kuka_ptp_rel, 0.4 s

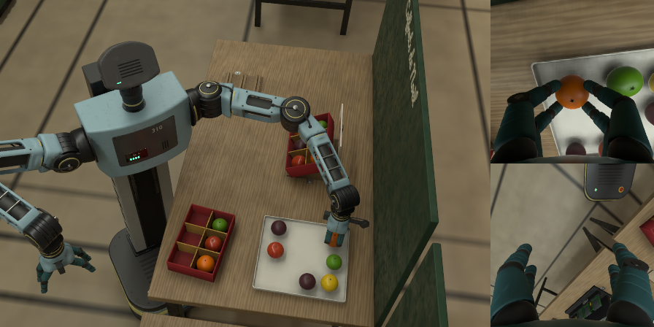R joints -3 119 11 117 -61 83 119, 387 -351 238, 0 0 -100, 0 100 0, 112, tips 19 -66 131, 19 66 131, -19 66 131, -19 -66 131. L joints 93 55 -111 62 -79 74 -39, 547 444 47, 0 0 -100, 71 -71 0, 30, tips 19 23 130, 19 -23 130, -19 -22 131, -19 23 131. Torso joints 699. Base. Camera 1198 -250 1581, -54 30 -79, 47 88 1

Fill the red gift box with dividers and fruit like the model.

R: PTP_REL {A1 0.15, A2 -0.07, A3 -0.09, A4 0.08, A5 -0.04, A6 0.04, A7 0.02}
L: PTP_REL {A1 1.43, A2 0.81, A3 0.19, A4 1.27, A5 -0.34, A6 1.34, A7 0.49}
L: GRIP(15.3)
